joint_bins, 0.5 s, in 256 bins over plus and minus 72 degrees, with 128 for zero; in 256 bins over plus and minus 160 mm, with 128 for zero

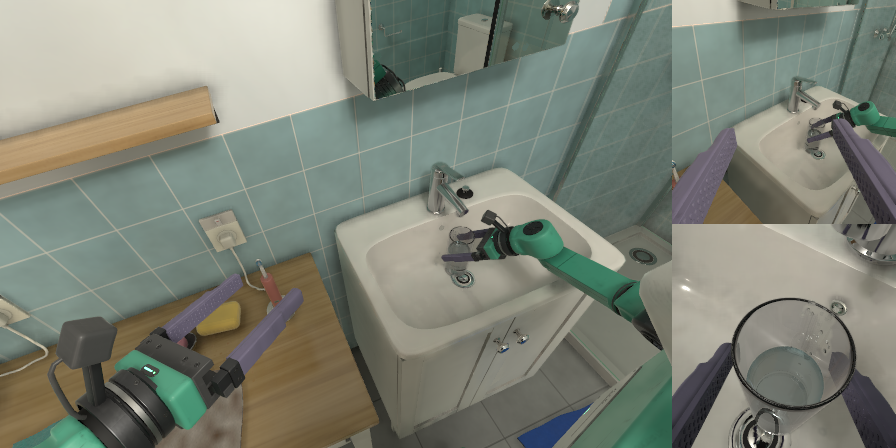R joints 1 33 4 54 -83 36 -83, 521 -386 36, 74 22 -63, 30 -96 1, 80. L joints 3 37 24 126 -79 77 -26, 395 129 457, 47 -84 -27, -84 -52 18, 80. Torso joints 830. Camera 156 136 758, 64 -31 -70, -54 -83 -13

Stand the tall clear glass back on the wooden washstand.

128 128 128 128 128 128 128 133 128 128 128 128 128 128 128 255 128
